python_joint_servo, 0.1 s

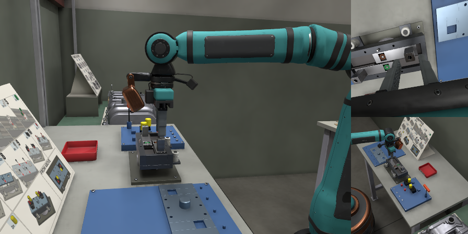R joints 0 -11 104 0 87 -16, 542 -3 1022, 0 0 -100, -27 96 0, 34. Camera 450 753 1241, 7 -97 -23, -100 -8 3
arm.servo_j([0.007, -0.194, 1.820, 0.002, 1.514, -0.279])
arm.gripper.move(0.034)

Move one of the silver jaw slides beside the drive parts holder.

arm.servo_j([0.008, -0.195, 1.873, 0.002, 1.461, -0.281])
